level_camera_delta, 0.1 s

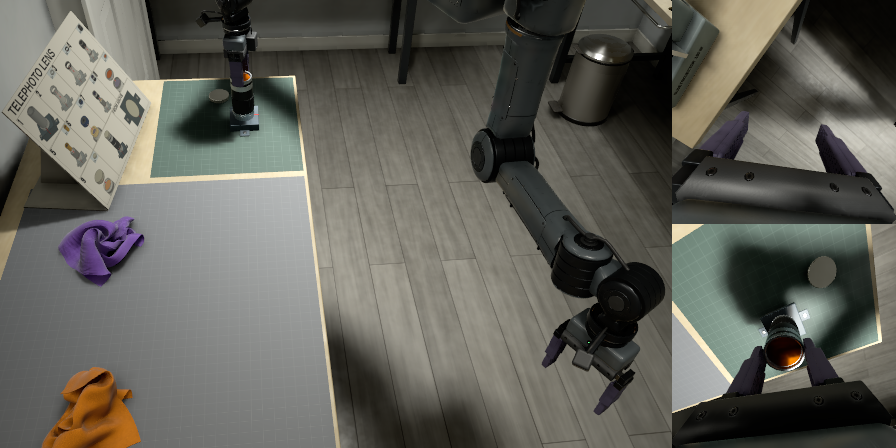R -209 863 1365, 0 100 0, 11 0 99, 53. L 419 881 524, -8 99 -9, -59 3 81, 94. Base. Camera 1008, 3 71 70, 100 -4 0

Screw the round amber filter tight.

R500500500500537500490 L500500500 B500500500
